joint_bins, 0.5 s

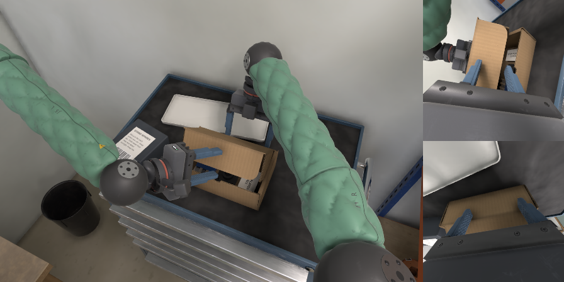R joints 65 6 -73 61 74 -107 38, 837 88 76, -36 -10 -93, 27 -96 0, 101. L joints 73 46 -110 128 -11 -64 24, 685 76 140, 86 -31 -41, -47 -14 -87, 51. Torso joints 930. Base. Camera 404 -189 705, 45 43 -78, 64 -76 -5

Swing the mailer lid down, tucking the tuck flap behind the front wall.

128 128 128 128 128 128 128 234 129 128 129 125 164 144 132 91 128 128 128 128
